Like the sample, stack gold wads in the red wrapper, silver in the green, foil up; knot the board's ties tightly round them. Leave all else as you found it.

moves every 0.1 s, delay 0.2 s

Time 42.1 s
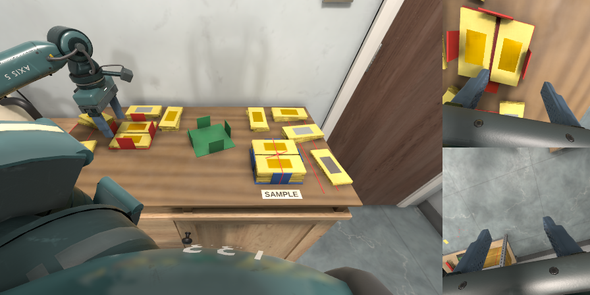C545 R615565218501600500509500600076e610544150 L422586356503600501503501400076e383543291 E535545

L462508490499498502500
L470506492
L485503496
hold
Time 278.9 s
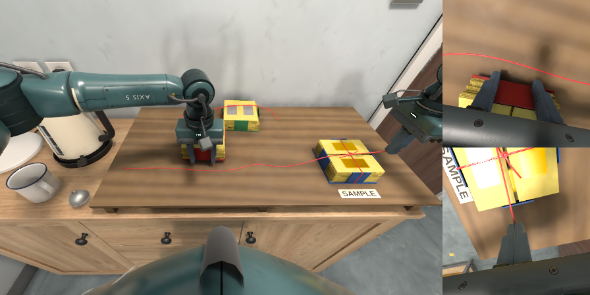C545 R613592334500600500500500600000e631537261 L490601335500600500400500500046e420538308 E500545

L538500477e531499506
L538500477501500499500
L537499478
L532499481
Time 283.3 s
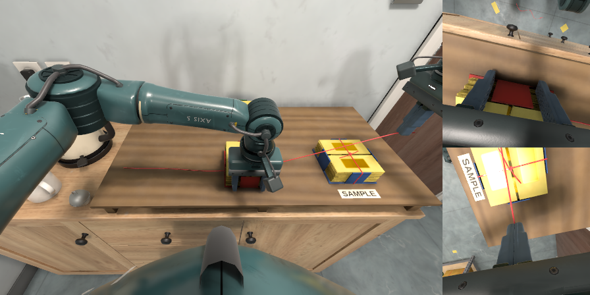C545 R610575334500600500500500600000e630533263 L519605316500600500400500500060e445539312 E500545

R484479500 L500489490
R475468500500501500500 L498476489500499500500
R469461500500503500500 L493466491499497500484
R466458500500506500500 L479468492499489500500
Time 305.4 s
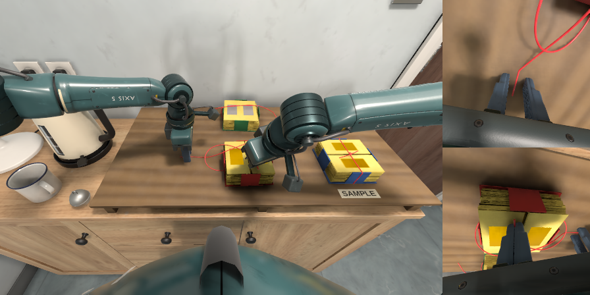C545 R522594327483591537409499459000e605529296 L476607345500600500507500400022e414537307 E500545

hold
hold
L499506500
L499504499
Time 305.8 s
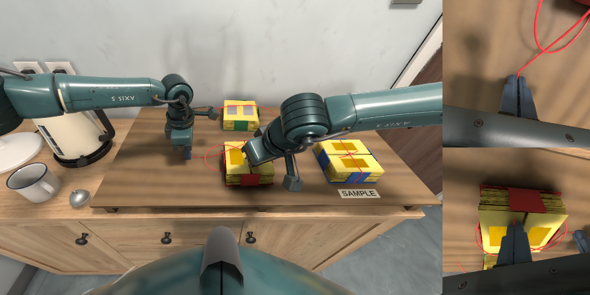C545 R522594327483591537409499459000e605529296 L476607345500600500507500400000e414537306 E500545

L499493496
L500478491500501500500
L502459487500502500500
L502449483500502500500
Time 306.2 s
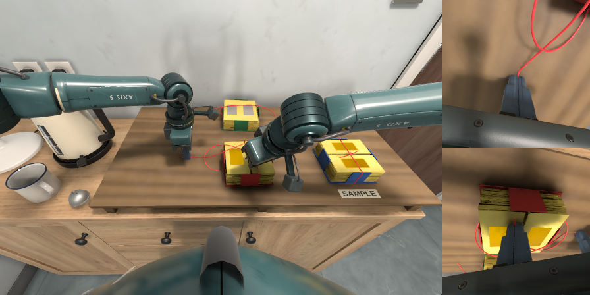C545 R522594327483591536409499459000e605529295 L476606344500600499507499400000e413536306 E500545

L500448482500502500500
L497454482
L488472482499502500500
L479493484499503500500
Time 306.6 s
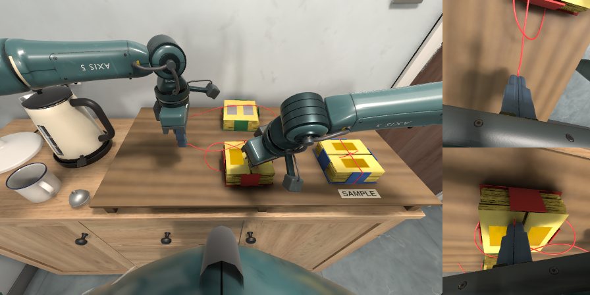C545 R522594327483591537409499459000e605529295 L476584336500600500503500400000e410527303 E500545

R499500500 L479514494
R501499500499501499500 L485527504e490509496
R510497500494506497500 L491531509
R519494500489511496500 L494526509
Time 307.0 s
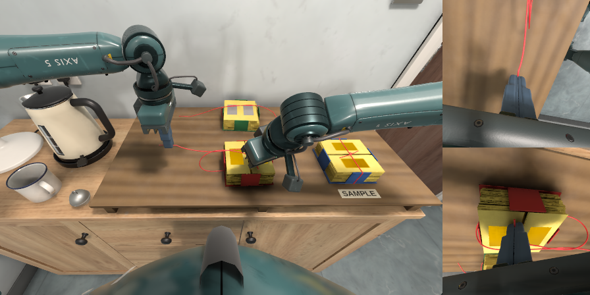C545 R522594327483592536409499459000e605529295 L469583332500600500501500400000e402525298 E500545

R526493499486513495500 L496516505
R531493500486512495500
R535495502486511496500e512495489
R537497504487509497500
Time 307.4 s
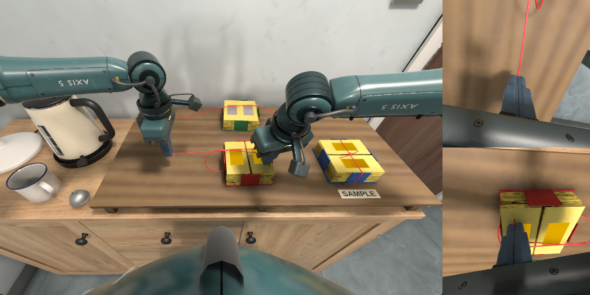C545 R531592327494597523403500474000e606526294 L466593335500600499501499400000e401529298 E500545

R533499506489506498500 L500500500500501500500
R528502508492503498500
R525503511495501499500
R522504512497501499500
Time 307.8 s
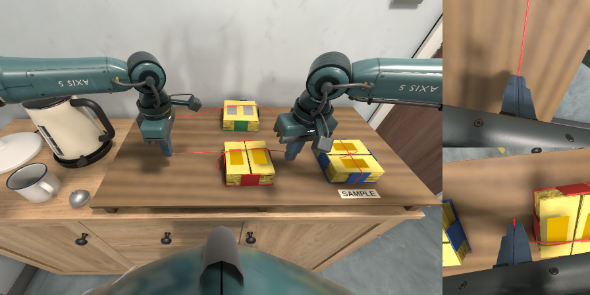C545 R546591329499600505401500486000e611526289 L466593335500600500500500400000e401529298 E500545

R517504510498500499500 L497502500
R512503507 L494504500
R509503504 L493504500
R509503503 L493504500
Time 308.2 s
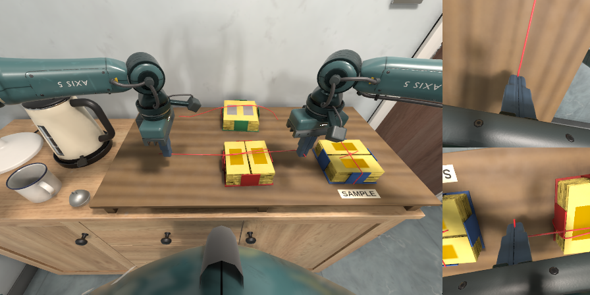C545 R554592333500600501401500486000e613528287 L466593335500600500500500400000e400530298 E500545

R510503503 L492504500
R510502503 L491505500
R508501502500501499500
L493502500500499502500
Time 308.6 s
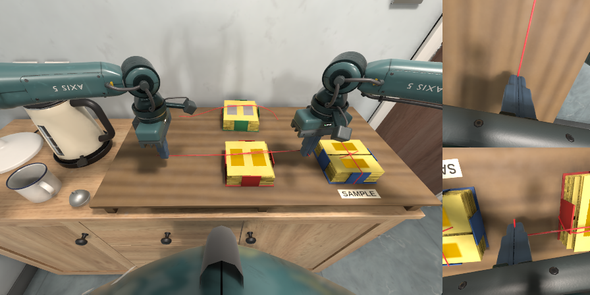C545 R557593334500600500401500485000e615529286 L463595335501600500499500400000e399531297 E500545

hold
hold
R503500500 L497501501
R500500500 L500501501
R497500501 L502501500
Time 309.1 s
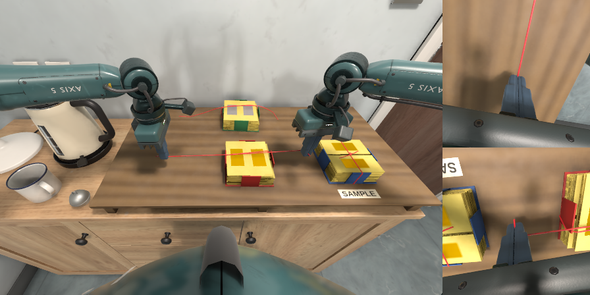C545 R558594335499600500401499485000e615529286 L463595334502600500500500400000e398531297 E500545

R495500501 L504501500
R494500500 L505500500
R494500500 L506500500
R495500500 L505500500
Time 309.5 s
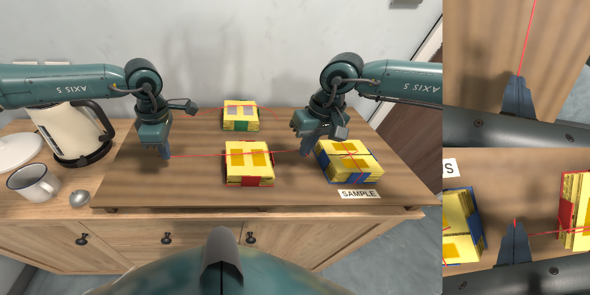C545 R556594335500600500401500486000e614529287 L465595335500600500500500400000e400531298 E500545

hold
hold
hold
R500500500500500500524 L500500500500500500524
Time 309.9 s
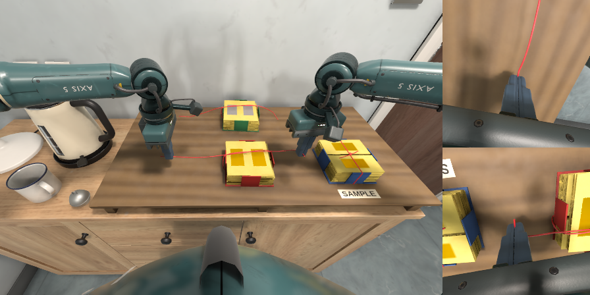C545 R554594335500600500401501486000e613529288 L466595335500600500500500400000e401531299 E500545

hold
hold
hold
hold
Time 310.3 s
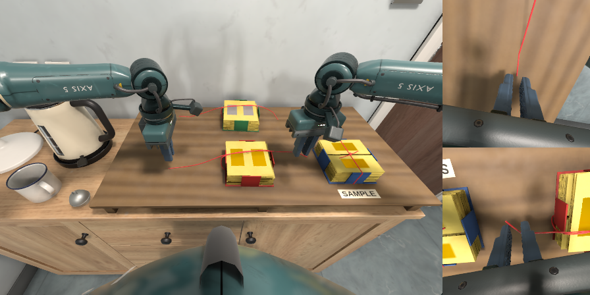C545 R554594335500600500401501486020e613529288 L466595335500600500500500400016e401531299 E500545

hold
hold
hold
hold
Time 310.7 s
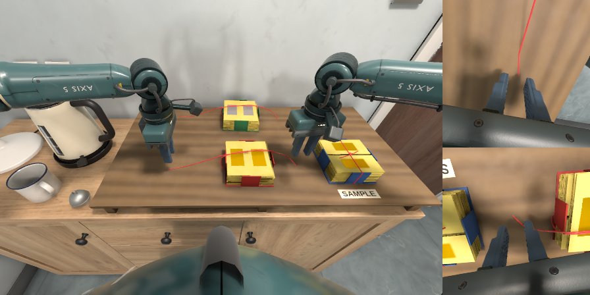C545 R554594335500600500401501486024e613529288 L466595335500600500500500400024e401531299 E500545

hold
hold
hold
hold
